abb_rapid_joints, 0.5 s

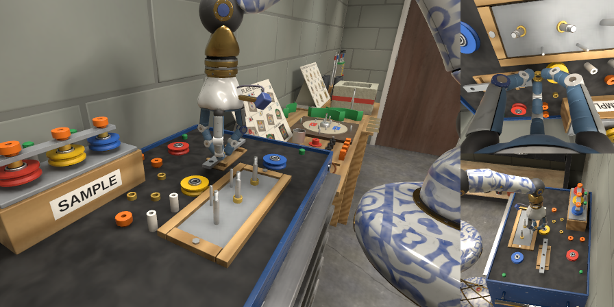R joints 15 29 44 99 -23 61 -18, 498 143 79, 1 -1 -100, 57 82 0, 14, tips 0 -14 147, 14 8 146, -12 7 147. Torso joints 574. Base. Camera 234 569 295, 45 -79 -41, -87 -50 1
MoveAbsJ [14.8,29.1,44.0,98.8,-23.3,61.2,-18.1], vmax, fine, tool0;
g_MoveTo 13.7;
Set_thumb [0.0,-14.3,146.7];
Set_index [14.3,7.5,146.5];
Set_middle [-12.0,7.3,146.5];
Set_torso [574.4];
Set_base [0.0,0.0,0.0];

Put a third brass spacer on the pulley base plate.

MoveAbsJ [3.0,26.9,46.7,98.7,-21.8,63.6,-8.5], vmax, fine, tool0;
g_MoveTo 0.0;
Set_thumb [0.0,-11.7,145.2];
Set_index [10.2,5.0,144.6];
Set_middle [-7.8,4.6,144.3];
Set_base [0.0,0.2,0.0];
